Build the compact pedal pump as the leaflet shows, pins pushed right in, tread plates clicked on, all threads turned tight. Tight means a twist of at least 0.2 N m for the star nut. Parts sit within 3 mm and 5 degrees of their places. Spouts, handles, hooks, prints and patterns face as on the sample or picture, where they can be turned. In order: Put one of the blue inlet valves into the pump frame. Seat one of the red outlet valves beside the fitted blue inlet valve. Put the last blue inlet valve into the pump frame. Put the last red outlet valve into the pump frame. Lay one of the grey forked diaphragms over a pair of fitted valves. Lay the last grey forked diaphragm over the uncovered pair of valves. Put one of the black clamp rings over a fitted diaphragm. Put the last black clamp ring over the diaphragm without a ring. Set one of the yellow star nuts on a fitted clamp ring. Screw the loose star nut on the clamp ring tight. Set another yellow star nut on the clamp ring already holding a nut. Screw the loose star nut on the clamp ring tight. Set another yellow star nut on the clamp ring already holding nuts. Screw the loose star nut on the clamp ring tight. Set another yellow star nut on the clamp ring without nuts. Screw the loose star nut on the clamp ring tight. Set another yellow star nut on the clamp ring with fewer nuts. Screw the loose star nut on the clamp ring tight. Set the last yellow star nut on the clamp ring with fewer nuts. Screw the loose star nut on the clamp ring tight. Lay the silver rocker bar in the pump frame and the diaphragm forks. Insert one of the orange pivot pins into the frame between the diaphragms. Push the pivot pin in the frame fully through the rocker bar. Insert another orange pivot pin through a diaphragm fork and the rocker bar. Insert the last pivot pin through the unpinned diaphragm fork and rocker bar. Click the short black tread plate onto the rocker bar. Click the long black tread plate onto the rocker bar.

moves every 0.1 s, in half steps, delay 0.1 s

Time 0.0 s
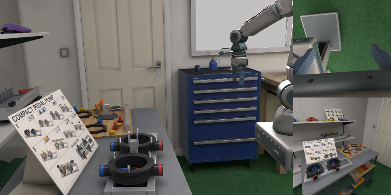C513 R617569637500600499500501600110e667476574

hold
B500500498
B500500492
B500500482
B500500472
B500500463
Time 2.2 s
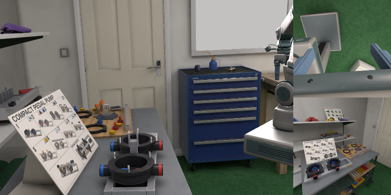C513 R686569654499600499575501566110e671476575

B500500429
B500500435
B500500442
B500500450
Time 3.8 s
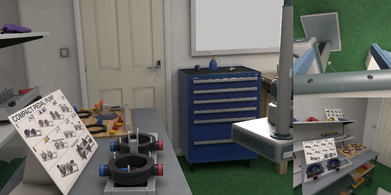C513 R706569662499600500593501537110e664476596

B566500499
B564500499
B558500500
B549500500
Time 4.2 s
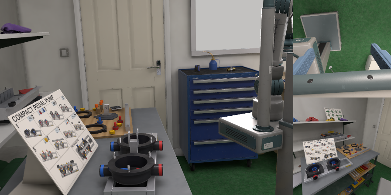C513 R696569687499600500593501537110e654476620

B538500500
B525500499
B512500500
B504500503
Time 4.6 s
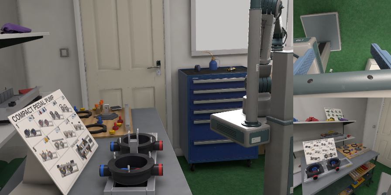C513 R690569701499600499593501537110e650476631

B503500511
B507500520
R498500503 B511500530
B515501538
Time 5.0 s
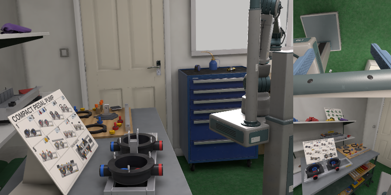C513 R687569704499600500592501540110e649476634

B518501546
B521501552
B523501558
B525502565
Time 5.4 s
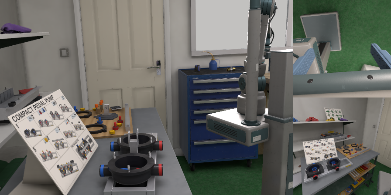C513 R673569715499600500586501552110e644476641

B527502571
R497500500 B530502575
B531502578
B533503583
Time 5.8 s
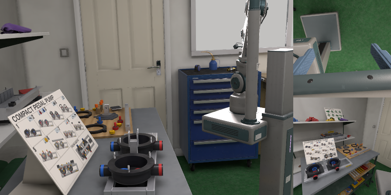C513 R649569729499600499573501568110e636476650

R500500500 B533503586
B534503586
B534503586
B534503586
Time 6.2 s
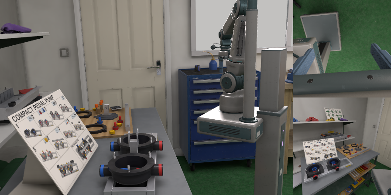C513 R618569738500600499554501584110e624476659

B534503586
B533503583
B532503580
B530503577
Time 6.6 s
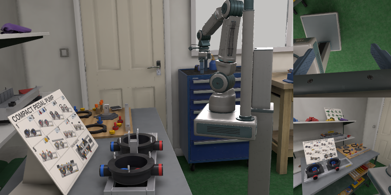C513 R585569740500600499532501595110e610476664

B529502572
B527502566
B524502560
B522502556
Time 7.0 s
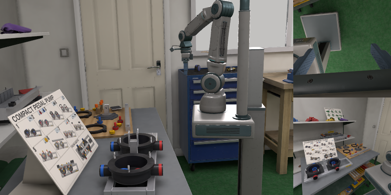C513 R558569735500600499512501599110e598476666

B519502549
B516501541
R502500501 B513501532
B510501525
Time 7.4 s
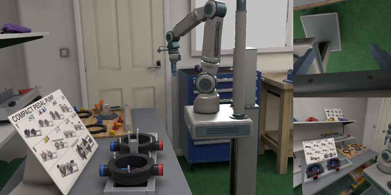C513 R541569728500600499499501600110e591476666

B506501517
B502501509
hold
hold
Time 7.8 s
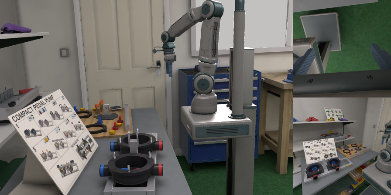C513 R536569726500600499495501600110e589476666

R500500500
hold
hold
R491490496 B500500500
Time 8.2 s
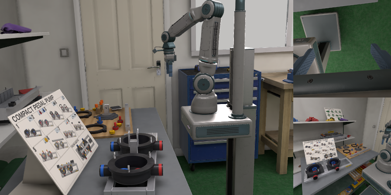C513 R536569726500600499495501600110e589476666

R481480488500500503500
R458480476
R438488463499500504493
R416500451499500504500
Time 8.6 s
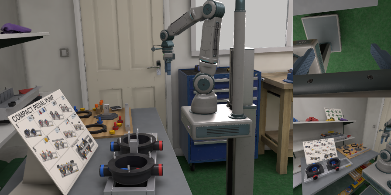C513 R531566723499600499495501600110e589476665

R407510447500502507479
R404516442500502510500
R402520443500502510480
R404524444500502510500
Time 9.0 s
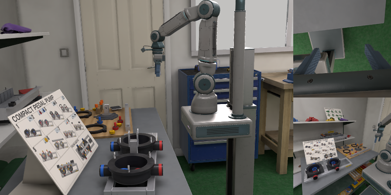C513 R512568712494600499496500600073e581475666

R404526444498502509480
R404526444498500509500
R404528444500500510484
R404530444500502510500
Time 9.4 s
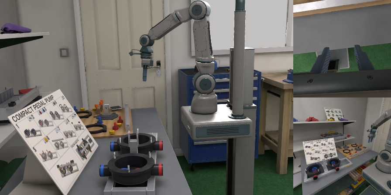C513 R492573701488599499497500600034e568476666

R406530446500502510494
R406530446500502510500
R406532446500500510500
R408534445500500510500
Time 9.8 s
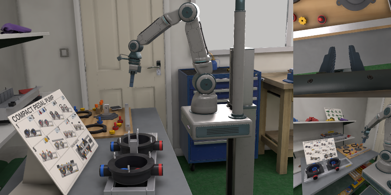C513 R473580689482598500498500600025e553478664

R408534445500502510500
R408534445498502509500
R410536446498502509500
R418536452500500507500
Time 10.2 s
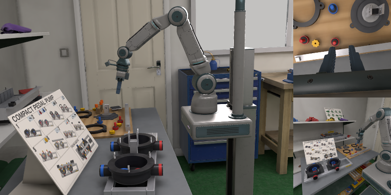C513 R454587678476597500499500600025e538484660

R430532459500500507500
R449526471
R466520482
R483510492
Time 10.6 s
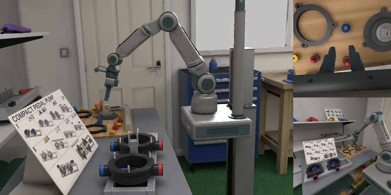C513 R441593671473596500500500600025e529489658

hold
hold
hold
hold
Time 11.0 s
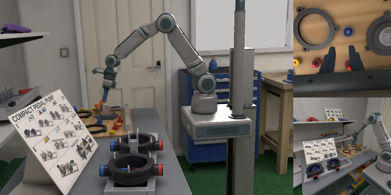C513 R439594670473596500500500600025e528489657

hold
R496514502
R490530507
R482554511
R475570516
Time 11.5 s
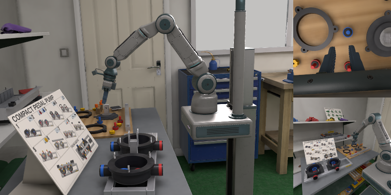C513 R438598671473596500500500600025e524492658

R474584518
R473584519
R477570510
R484552505
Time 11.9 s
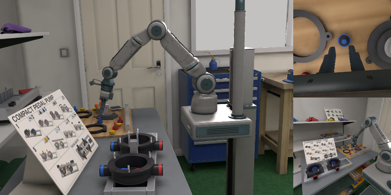C513 R433615675473596500500500600025e513501661

R490534500
R494520501
hold
hold
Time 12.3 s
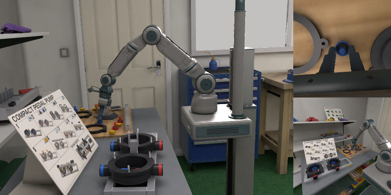C513 R431621675473596500499500600025e509504661

R500500500502500501475
hold
R500500500500500500500
hold
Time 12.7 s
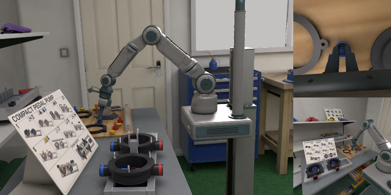C513 R431621675472596500500499600011e509504661

hold
hold
R502484501
R501468498
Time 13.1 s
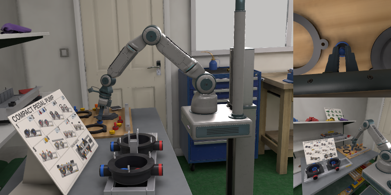C513 R431620675473596500500500600011e510504661

R503456490
R507456475
R514460448500498500500
R521460426500496500500
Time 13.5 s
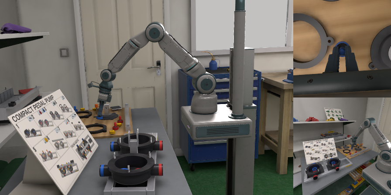C513 R432612670472596500499500600011e515499658

R526462407500494500500
R529466396500494500500e539478442
R530472392500494500500
R528474391500494500500
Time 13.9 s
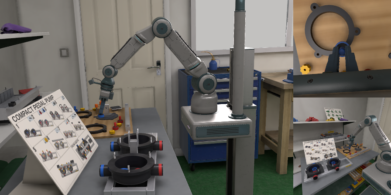C513 R438605649472596499495500600011e523494647

R529476393501494498500
R530476392500494497500
R531478390498492499500
R530478392500492500500
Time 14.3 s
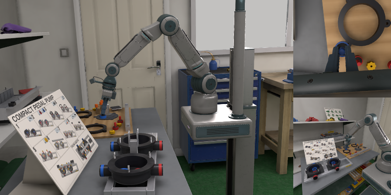C513 R444600627473596498490500600011e530492638

R530480392500492500500
R530480392500492500500
R530482392500494500500
R530482392500494500500
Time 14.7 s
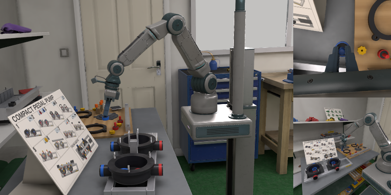C513 R450596605473596497485499599011e536491630

R531484390498492499500
R531484390497492500500
R530484392499492502500
R530484392500492500500
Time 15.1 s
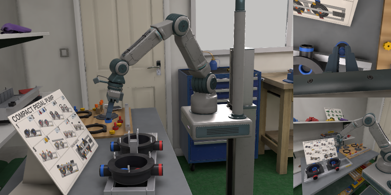C513 R456592582473596495480500598011e540493622

R531486390500492500500
R530486392500492500500
R531486390500492500500e513526447
R529486389500492500500
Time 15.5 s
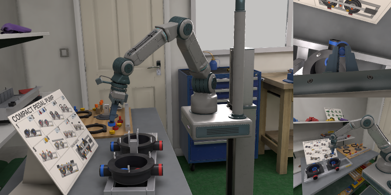C513 R462589560474596494474499597011e542498612

R531488390499494502500
R530492392499494502500
R530494392497494500500
R528496391498492499500
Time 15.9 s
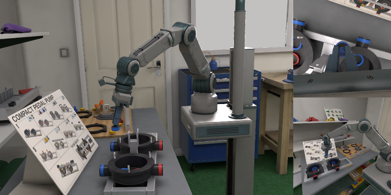C513 R468588537474596492470500595011e543506601

R531500390500492500500
R530506392500494500500
R530520395499494502500
R526534404
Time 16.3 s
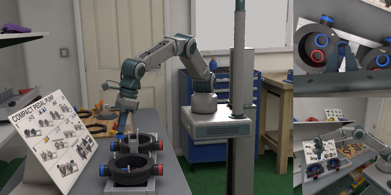C513 R474589515474596491465499594011e542520589

R519552426497496500500
R513562450498496499500
R505556474500496500500
R504540488
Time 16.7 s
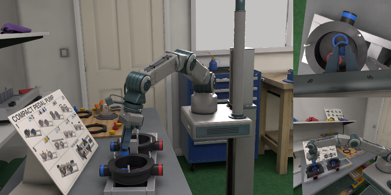C513 R477600503475596490463499593011e540535582

R502520497499498502500
hold
R499498502
hold
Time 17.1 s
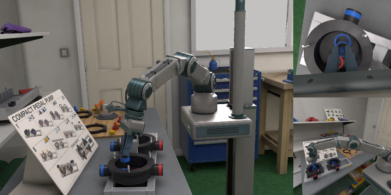C513 R477603502474596490462500593011e540535582

hold
R499500502
hold
R498500503
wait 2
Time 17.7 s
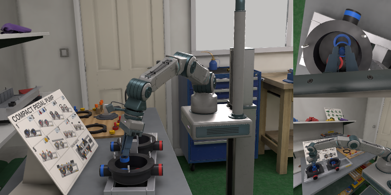C513 R477603503474596490462500593011e540535582

hold
R495514496
R491530496501500498500
R488546496
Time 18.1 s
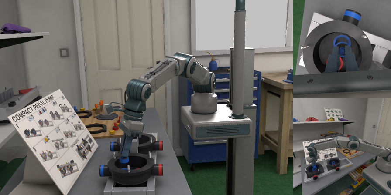C513 R476606502474596490462499593011e539538581

R491548496
R497540498
R500530500
R500524500
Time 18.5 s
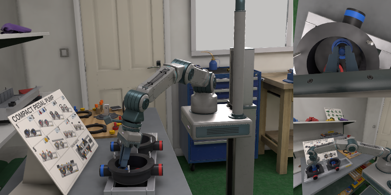C513 R475613502474596490462500593011e538542580

R499532502
R499540502
R499548502
R500542500
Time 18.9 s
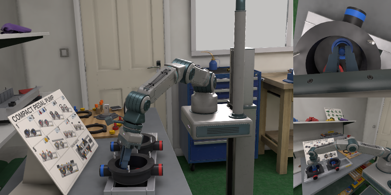C513 R475615502473596489462500593011e538543580

R499538502
hold
R499538502
hold
R500544503
R500548503
R500554503
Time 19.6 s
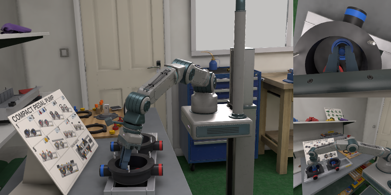C513 R475615502473596489462500593011e538542580

R502554504
R502554504
hold
hold
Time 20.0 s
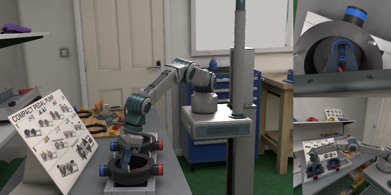C513 R475616502472595488462500593011e539542580

hold
R500538503
R499528502
R499526502
hold
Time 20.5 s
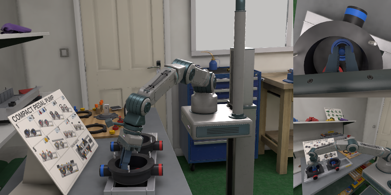C513 R475616502473596489462500593011e538543580

hold
R499514502
R499504502
R499502502
R499502502501500496510
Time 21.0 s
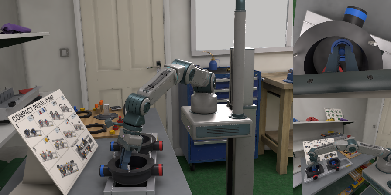C513 R475616502474596490462499593011e538543580

hold
hold
R502500501500500500500
hold
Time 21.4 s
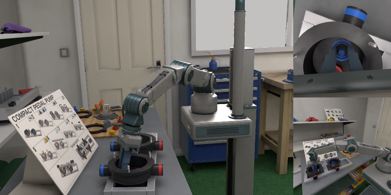C513 R475616502475596490462500593021e537544580

hold
hold
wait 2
R501500498
hold
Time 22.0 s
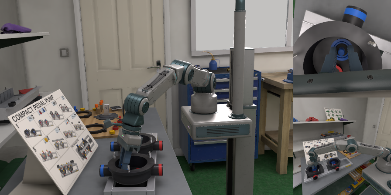C513 R475616502475596490462500593021e537543580

hold
R502500501
hold
hold
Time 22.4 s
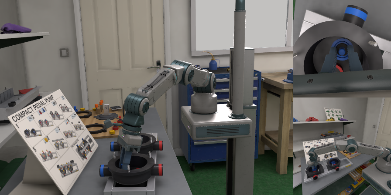C513 R475616502475596490462500593021e538543580

R500500500500500500479
hold
hold
hold
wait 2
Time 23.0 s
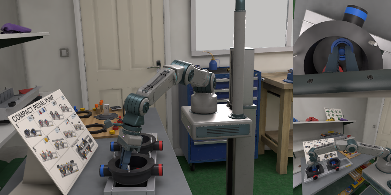C513 R475616502475596490462500593011e538543580

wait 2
R500506500
R502516501
R502526501
R502538504
R502548504
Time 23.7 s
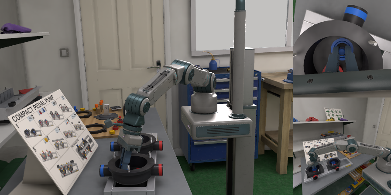C513 R475616502474596489462500593011e538543580

R502558504
R504564505
hold
hold
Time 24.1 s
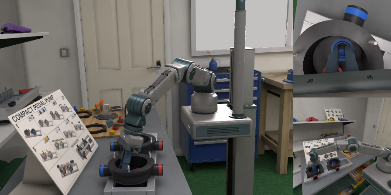C513 R475617502472595488462501593011e539542580

hold
R502550504
R502538504
R500524503
R502510501
R500500500
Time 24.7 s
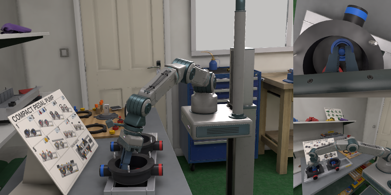C513 R475617502473596489462500593011e538542580

R500490500
hold
hold
R500494500
